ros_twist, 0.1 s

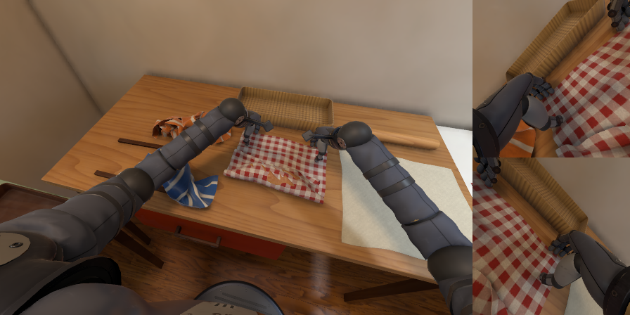R 634 -131 862, 4 0 -100, 98 19 4, 51, tips 15 14 124, 21 80 125, 4 80 125, -12 81 121, -28 83 110. L 647 101 862, 4 -1 -100, -97 24 -4, 52, tips 15 -13 125, 21 -80 126, 4 -80 125, -13 -80 122, -27 -83 109. Base. Head 15 52. Camera 123 19 1409, 60 16 -79, 26 -97 0

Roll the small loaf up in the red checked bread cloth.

right_twist: {linear: {x: 0.013, y: 0.004, z: -0.020}, angular: {x: 0.00, y: 0.00, z: 0.00}}
right_gripper: {position: 0.051}
right_thumb: {thumb_x: 0.000, thumb_y: 0.000, thumb_z: 0.000}
right_index: {index_x: 0.000, index_y: 0.000, index_z: 0.000}
right_middle: {middle_x: 0.000, middle_y: 0.000, middle_z: 0.000}
right_ring: {ring_x: 0.000, ring_y: 0.000, ring_z: 0.000}
right_little: {little_x: 0.000, little_y: 0.000, little_z: 0.000}
left_twist: {linear: {x: 0.010, y: -0.008, z: -0.012}, angular: {x: 0.00, y: 0.00, z: 0.00}}
left_gripper: {position: 0.052}
left_thumb: {thumb_x: 0.000, thumb_y: 0.000, thumb_z: 0.000}
left_index: {index_x: 0.000, index_y: 0.000, index_z: 0.000}
left_middle: {middle_x: 0.000, middle_y: 0.000, middle_z: 0.000}
left_ring: {ring_x: 0.000, ring_y: 0.000, ring_z: 0.000}
left_little: {little_x: 0.000, little_y: 0.000, little_z: 0.000}
cmd_vel: {linear: {x: 0.000, y: 0.000}, angular: {z: 0.00}}
head: {pan: 0.00, tilt: 0.00}
